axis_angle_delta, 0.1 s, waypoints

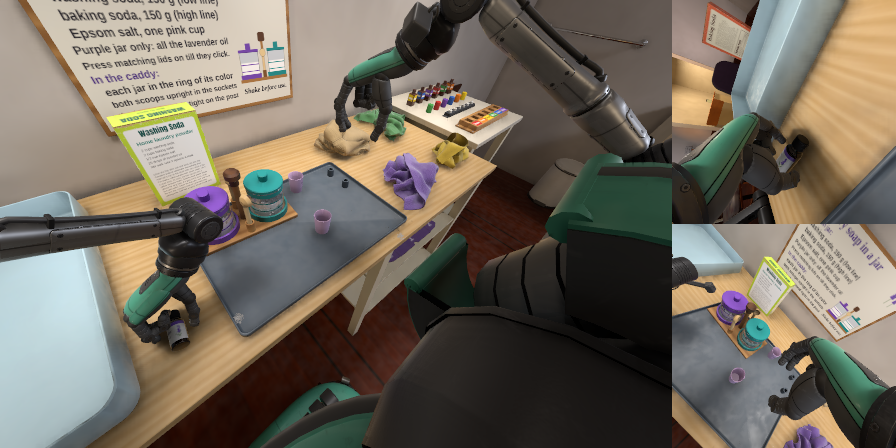R 398 -391 292, 0 0 -100, 97 26 0, 48, tips 15 15 124, 24 78 126, 6 78 125, -10 40 66, -22 39 59. L 399 36 24, -37 8 -93, -23 -97 0, 30, tips 15 -15 124, 15 -78 125, 6 -44 74, -10 -40 66, -22 -39 60. Base. Head -42 42. Camera 116 -56 494, 46 -50 -73, -66 -74 8

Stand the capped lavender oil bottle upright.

right position: 0.0 0.1 0.1; gripper: 4.8; thumb: 0.0 0.0 0.0; index: 0.1 0.0 0.0; ring: 0.0 0.0 0.0; little: 0.0 0.0 0.1
left position: 0.0 0.0 0.1; rotation: 0.24 0.05 -0.97 0.4; gripper: 2.7; thumb: 0.0 -0.4 0.0; index: 0.0 0.3 0.0; middle: 0.0 0.0 0.0; ring: -0.1 0.0 0.0; little: 0.0 0.1 0.0
base: 0.0 0.0 0.0
